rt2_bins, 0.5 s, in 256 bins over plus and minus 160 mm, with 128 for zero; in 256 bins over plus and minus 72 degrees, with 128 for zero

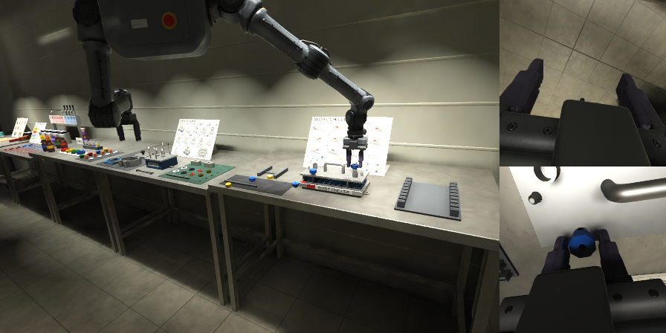R 159 -717 107, -1 -1 -100, 48 88 -1, 38. L 342 360 260, 0 0 -100, -29 -96 0, 94. Base. Camera -1034 -328 505, 95 6 -30, 4 -100 -8

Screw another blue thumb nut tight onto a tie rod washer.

0 113 131 129 129 127 128 161 128 128 128 128 128 128 0 128 128 128
